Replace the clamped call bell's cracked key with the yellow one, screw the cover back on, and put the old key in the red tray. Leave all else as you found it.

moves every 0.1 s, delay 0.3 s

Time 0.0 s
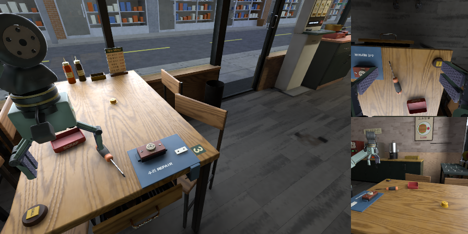C534 R441572314500600500414500448120e413539233 E469534

hold
R500498500
R500493500e500492500
R500485500e500484500
R500479500e500479500
R500475500e501478501
R500475500e501478501
R500478500e500479500
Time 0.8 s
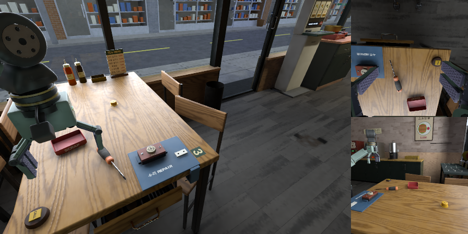C534 R441571314500600500414500448120e413540233 E469534

R500479500e500480500
R500481500e500480500
R500480500e500480500
R500480500e500480500
R500481500e500481500
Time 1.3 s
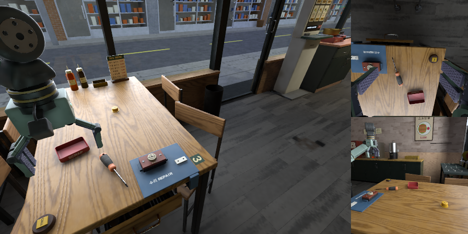C534 R441570314500600500414500448120e414538233 E469534

R500481500e500481500
R500483500e499482500
R500487500e498483499
Re499490499
hold
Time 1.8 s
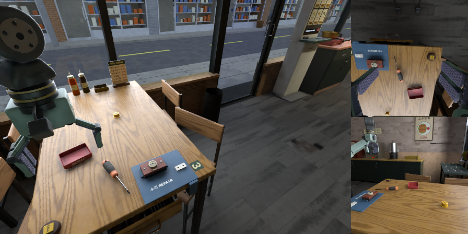C534 R441570314500600500414500448120e414539233 E469534

hold
hold
hold
hold
B504496500
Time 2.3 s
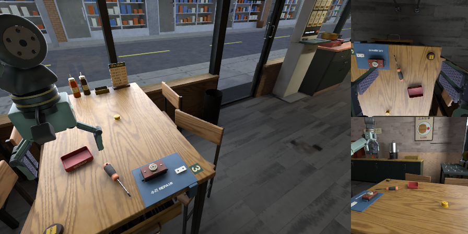C534 R441572314500600500414500448120e413539233 E469534

B512489499
B521480498
B528473497
B534467497
B538464497
B539463496
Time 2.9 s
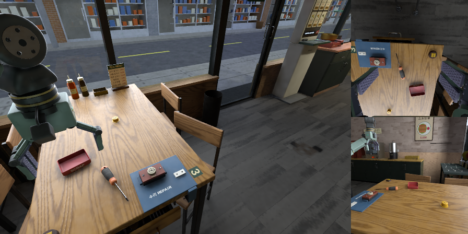C534 R441572314500600500414500448120e414539235 E469534

B539463496
B536466497
B531471497
B524477498
B516484499
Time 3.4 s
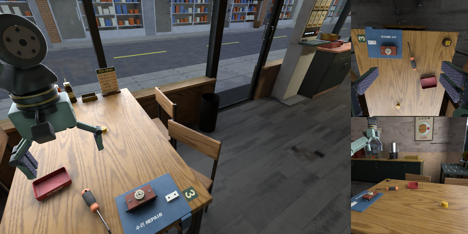C534 R441572314500600500414500448120e414539235 E469534

B508492499
hold
hold
hold
hold
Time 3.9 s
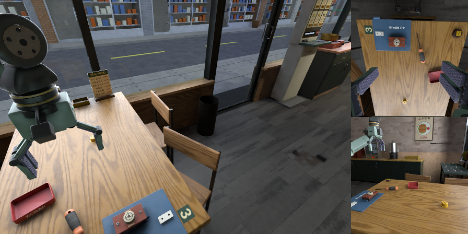C534 R441572314500600500414500448120e413539232 E469534

hold
E512506
E539520
E571537
E595549
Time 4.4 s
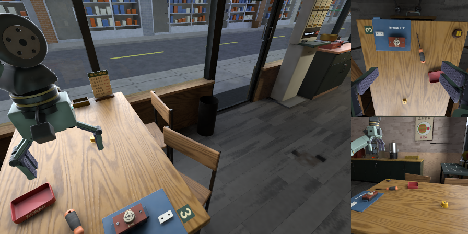C534 R441572314500600500414500448120e413539233 E469534

E601552
E585543
E554527
hold
hold
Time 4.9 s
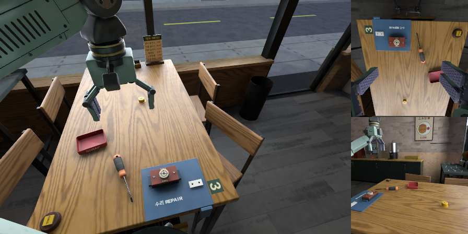C544 R474568331500600500402500481120e420535265 E489545

hold
hold
hold
hold
R497508502500497500460
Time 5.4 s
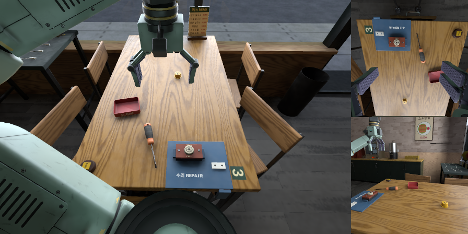C550 R494566336500600500400500500120e428533280 E500550

R493517505500493500460
R490524507500484500460
R489526507500474500460e494508495
R490525507500467500460e493510497
R491523507500464500460e495506496
R491521506500462500462e495509499
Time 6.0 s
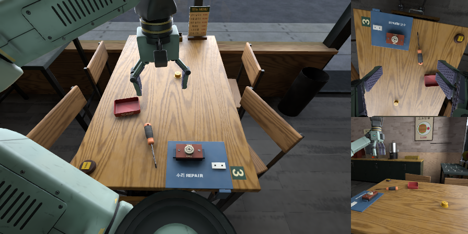C550 R491574338500600500402500482104e427535279 E500550

R492518505500461500500e496506497
R493517505501461500500e496508499
R493517504501461501500e496507499
R493517504500460500500e497506499
R493516505500460500500e496508500
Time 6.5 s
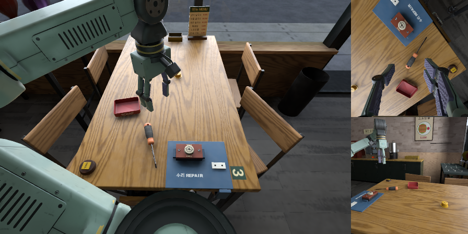C550 R485587341500600500442500418054e423540277 E500550

R493516505500460500500e498504499
R494516504500460500500e497506499
R494516504500460500500e497509501
R494516504500461500500e498503498
R494516505500461500500e497508500
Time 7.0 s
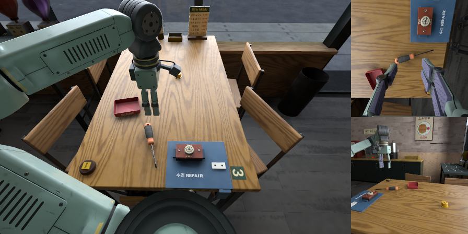C550 R482595344500600500506500400053e422543277 E500550

R494516504501461500500e496510500
R493517505501460500500e498503498
R493517504500461500500e501496498
R493518505500461500500e499503500
R493520505500462500500e496513502
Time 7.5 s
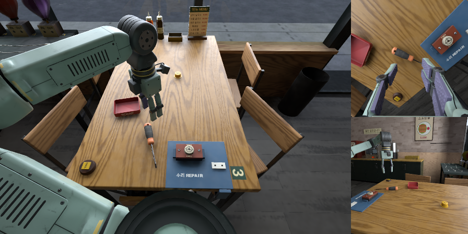C550 R479604346500600500572500431053e420547277 E500550

R493523505500462500500e497513503
R493525505500463500500e498507501
R492530505500468501500
R493533505500476501500
R496529503501486500500
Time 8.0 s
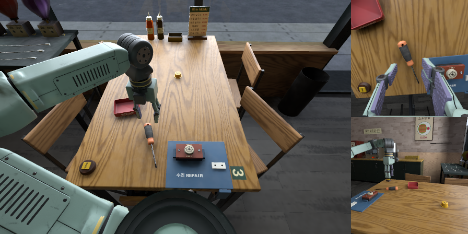C550 R475615349500600500600500496053e419550277 E500550

R498522501
R500512500
hold
R500500500
hold
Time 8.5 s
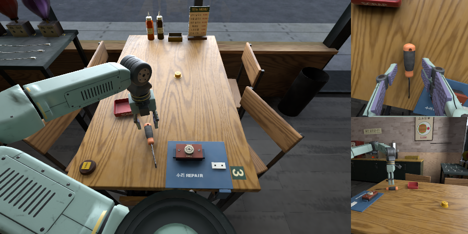C550 R472630350500600500596500527053e418554279 E500550

hold
hold
R500506500
R500513501
R500521501
R500525500
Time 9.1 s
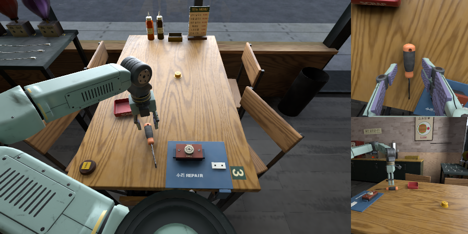C550 R472630350500600500596500526053e418555279 E500550

R500522500
R500516500500500500500
R500511500
R500508500
R500505500
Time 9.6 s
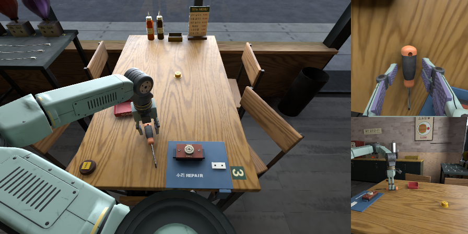C550 R472641351500600500596500526053e418560281 E500550

hold
hold
R500500500500500500460
R500500500500500500460
R500500500500500500460
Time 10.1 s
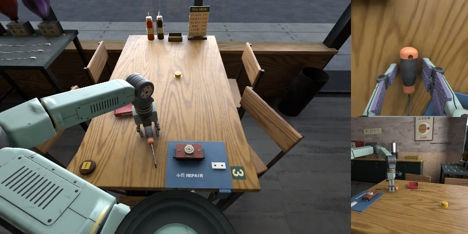C550 R472645351500600500596500526053e418562282 E500550

R500500500500500500460
R500500500500500500460
hold
hold
hold
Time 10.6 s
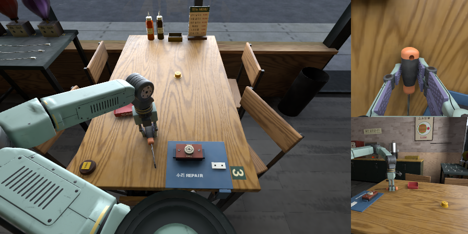C550 R472645351500600500596500526033e418562282 E500550

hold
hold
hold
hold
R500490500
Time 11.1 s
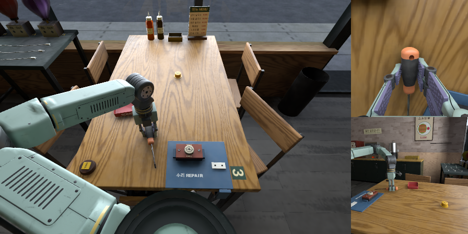C550 R472645351500600500596500526032e418562282 E500550

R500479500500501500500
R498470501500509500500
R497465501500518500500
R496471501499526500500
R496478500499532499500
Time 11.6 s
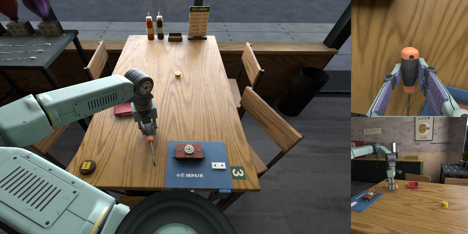C550 R472639351500600500597500524033e418559281 E500550

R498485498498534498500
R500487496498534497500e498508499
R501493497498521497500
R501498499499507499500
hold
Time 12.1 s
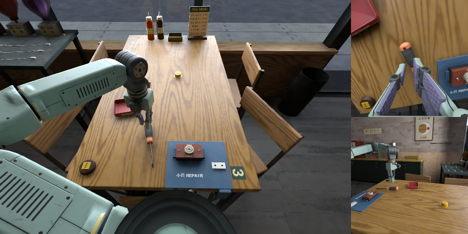C550 R471625350502600498596498470012e418555278 E500550

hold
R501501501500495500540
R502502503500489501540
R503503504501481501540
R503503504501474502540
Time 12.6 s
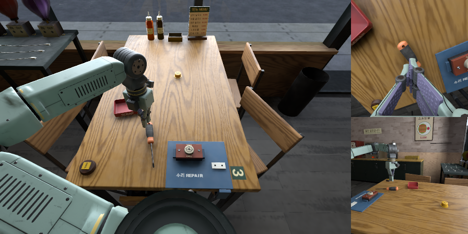C550 R471624350503600497591496460000e417557278 E500550

R503503503501471502540
R503503503501472502533
R502505502501478501500
R502507502501486501500
R501510501
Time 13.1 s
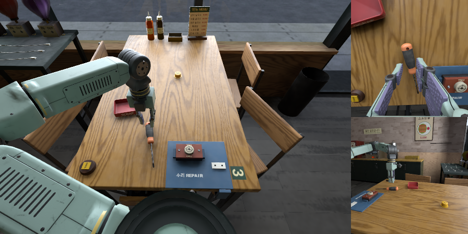C550 R473626352501600499600499501033e419554280 E500550

R500512500500498500500
R500508500
hold
hold
R499506499
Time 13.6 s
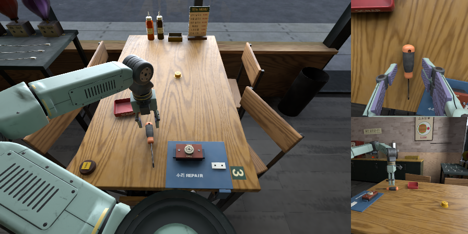C550 R473631352500600500598500519053e419554281 E500550

R498513499
R498520499
R499523499500501500500
R500520500
R500515500
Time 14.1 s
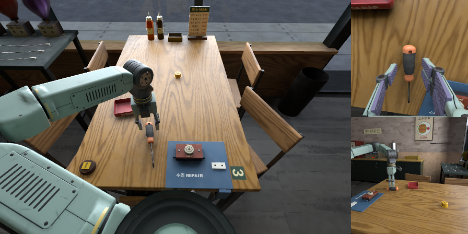C550 R473635352500600500598500519053e419556281 E500550

R500511500
R500508500
R500504500
R500501500
hold
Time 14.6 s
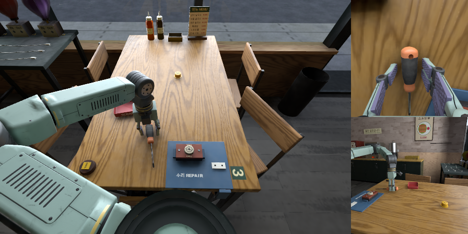C550 R473644352500600500598500519053e418561283 E500550

R500500500500500500460
R500500500500500500460
R500500500500500500460
R500500500500500500460
R500500500500500500460
hold
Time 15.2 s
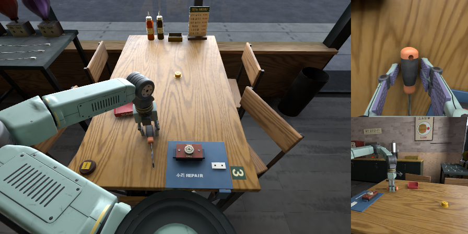C550 R473644352500600500598500519040e418561283 E500550

hold
hold
hold
hold
hold
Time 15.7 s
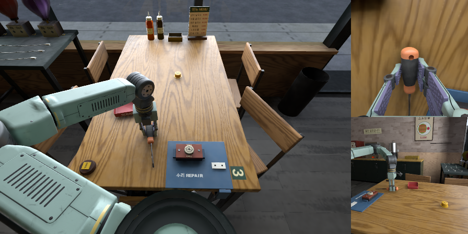C550 R473644352500600500598500518032e418561283 E500550

hold
R500490500
R500479500500501500500
R498470500500508500500
R497467501500517500500
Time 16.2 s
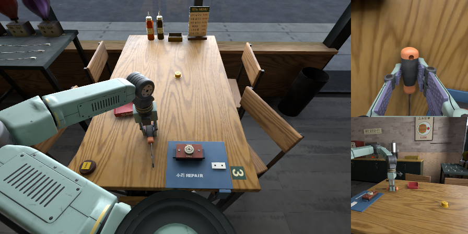C550 R473644352500600500598500519032e418561283 E500550

R496470501499526500500
R496478500499531499500
R498484498498533497500
R501487495497535496500
R503487491497535495500e497511498
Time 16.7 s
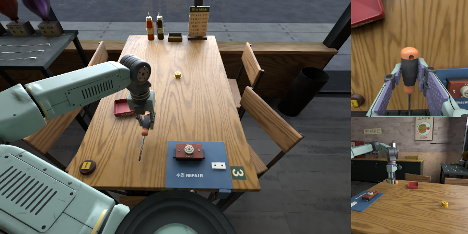C550 R471629352500600500599500488032e419555280 E500550

R504486489496533494500
R504485486495533492500
R505485484494532491500
R505484482493532490500
R505484480493531489500
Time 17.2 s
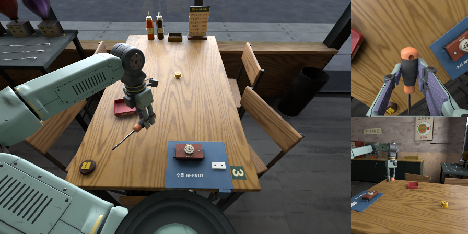C550 R472620348508599492572489432032e417558278 E500550

R504484480493529488500e499501499
R504483478493528487500e501491498
R505483477493527486500e502482496
R505483476493526484500e504478496
R505482476492524482500e501490496
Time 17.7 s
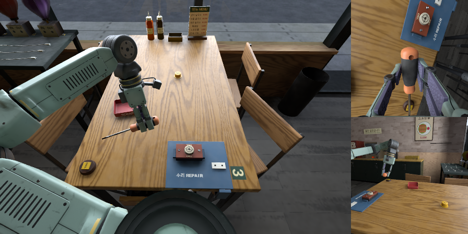C550 R475612337518595473519470407032e416562277 E500550

R507482476492523480500e501496499
R509484477492520478500e500497498
R512484477492518476500e499502499
R515485481493514473500e496519501
R519486485493510471500e494534503
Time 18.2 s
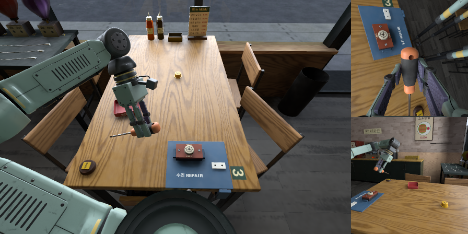C550 R478602324531581450465461415032e417555275 E500550

R522488491493505469500e494542503
R525491496494500469500e496543502
R526494505495494470500
R527497513495490472500
R524500520493486476500e502543498
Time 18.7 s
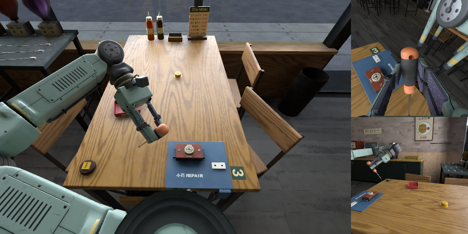C550 R490594316559547434432484428032e414572275 E500550

R520502523492485481500e503534497
R513503520493487487500
R507503514495491492500
R503501508497495496500
hold
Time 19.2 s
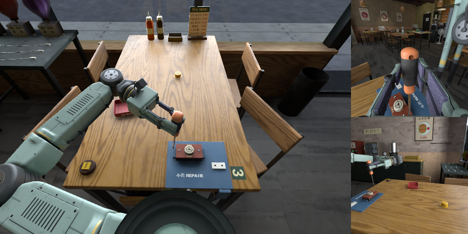C550 R501594325583512446445500416032e415590275 E500550

R500500500
hold
R500501500
R501506500
R503511499
R503511499
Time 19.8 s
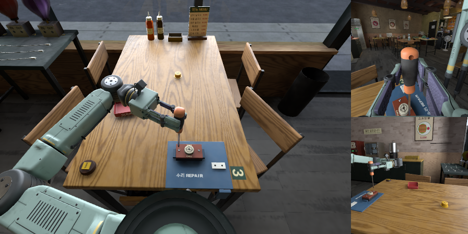C550 R502595328587506451451500413032e416595274 E500550

R501508500
R500507500
R500506500
R500504500
hold
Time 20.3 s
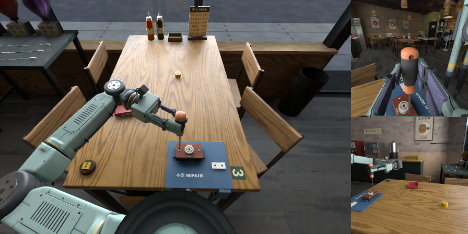C550 R503599328587506451451500413032e416598274 E500550

hold
R500500500500500500507
hold
hold
R500500500502500503500
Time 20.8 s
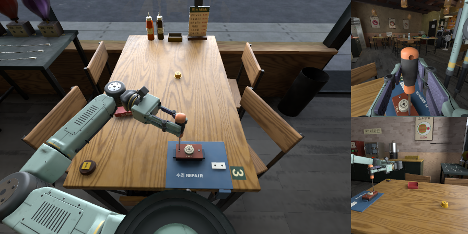C550 R503601328587506451451500413032e416599274 E500550

R500499500504500506500
R500499500506500511500e495476501
R499500500508500515500
R499501500509500517500
R499501500509500517500
